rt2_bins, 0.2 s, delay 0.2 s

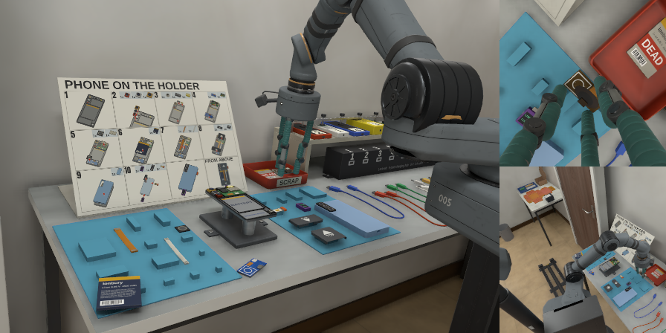R 194 -509 70, 2 -10 -99, 26 -96 10, 41. Base. Camera 647 439 390, -34 -89 -30, -94 32 10

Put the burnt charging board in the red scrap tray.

0 115 103 126 124 128 128 188 128 128 128
